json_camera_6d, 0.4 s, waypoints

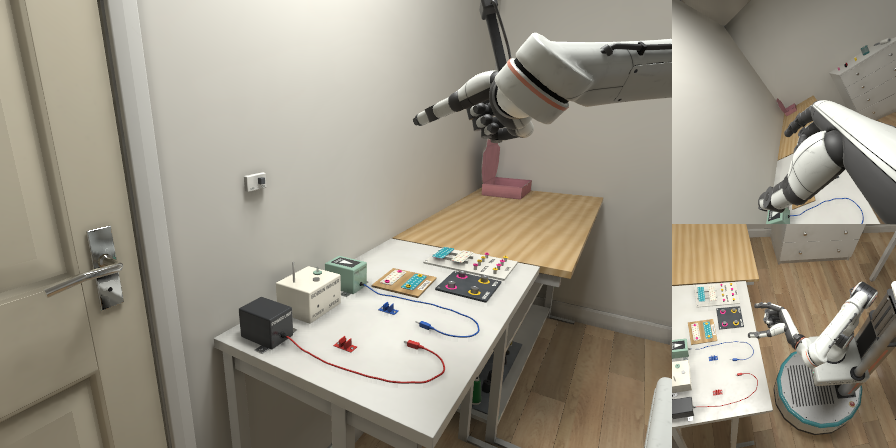R 214 -205 777, -50 8 86, 82 -28 50, 81, tips 22 -6 176, 22 132 178, 9 62 106, -14 57 94, -30 56 85. Base. Camera 528, -2 -96 -28
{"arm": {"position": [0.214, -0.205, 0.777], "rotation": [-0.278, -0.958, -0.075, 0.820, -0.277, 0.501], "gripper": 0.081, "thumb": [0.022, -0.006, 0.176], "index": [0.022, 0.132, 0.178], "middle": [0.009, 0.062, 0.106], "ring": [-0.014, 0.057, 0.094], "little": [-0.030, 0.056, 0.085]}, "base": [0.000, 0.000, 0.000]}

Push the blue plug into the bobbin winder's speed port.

{"arm": {"position": [0.215, -0.143, 0.816], "rotation": [-0.385, -0.921, 0.058, 0.783, -0.293, 0.548], "gripper": 0.052, "thumb": [0.022, 0.016, 0.177], "index": [0.022, 0.112, 0.176], "middle": [0.009, 0.062, 0.106], "ring": [-0.014, 0.057, 0.094], "little": [-0.030, 0.056, 0.086]}, "base": [0.000, 0.001, 0.000]}
